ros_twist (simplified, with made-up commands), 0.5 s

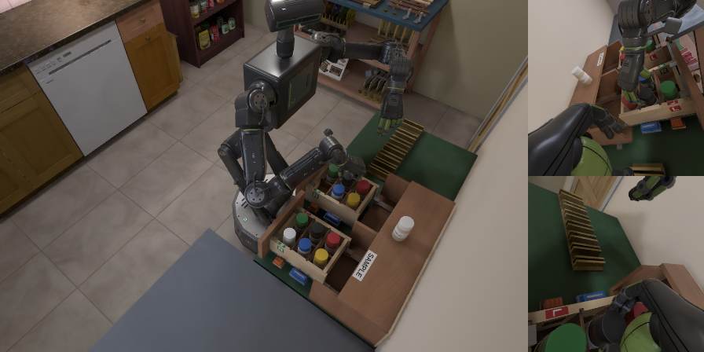R 414 -90 134, 1 0 -100, 70 71 1, 39, tips 15 17 125, 25 71 126, 6 71 126, -10 42 56, -22 42 51. L 419 94 264, 0 -1 -100, -43 90 -1, 49, tips 15 -15 124, 24 -79 125, 6 -79 125, -10 -40 66, -22 -39 59. Base. Camera 662 -938 1213, -38 48 -79, 79 61 -1

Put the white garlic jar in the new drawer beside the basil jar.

right_twist: {linear: {x: 0.048, y: -0.028, z: 0.105}, angular: {x: 0.04, y: 0.03, z: -0.09}}
right_gripper: {position: 0.074}
right_thumb: {thumb_x: 0.000, thumb_y: -0.027, thumb_z: 0.000}
right_index: {index_x: -0.002, index_y: 0.036, index_z: -0.001}
right_middle: {middle_x: 0.000, middle_y: 0.037, middle_z: -0.001}
right_ring: {ring_x: 0.001, ring_y: -0.003, ring_z: 0.011}
right_little: {little_x: 0.001, little_y: -0.005, little_z: 0.015}
left_twist: {linear: {x: 0.000, y: 0.000, z: 0.000}, angular: {x: 0.00, y: 0.00, z: 0.00}}
left_gripper: {position: 0.049}
left_thumb: {thumb_x: 0.000, thumb_y: 0.000, thumb_z: 0.000}
left_index: {index_x: 0.000, index_y: 0.000, index_z: 0.000}
left_middle: {middle_x: 0.000, middle_y: 0.000, middle_z: 0.000}
left_ring: {ring_x: 0.000, ring_y: 0.000, ring_z: 0.000}
left_little: {little_x: 0.000, little_y: 0.000, little_z: 0.000}
cmd_vel: {linear: {x: 0.000, y: 0.000}, angular: {z: 0.000}}
